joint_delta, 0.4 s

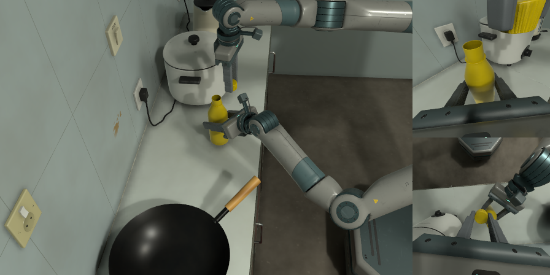R joints 93 -1 -63 37 -111 109 -133, 785 -47 245, 0 0 -100, 22 98 0, 37. L joints 52 13 -44 81 -141 52 5, 846 -26 98, 68 -54 -50, -62 -78 0, 64. Torso joints 657. Camera 636 1018 1150, 16 -67 -73, -99 -15 -8

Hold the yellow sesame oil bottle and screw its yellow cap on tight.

R481516487541512491373489 L452494493603424548571492
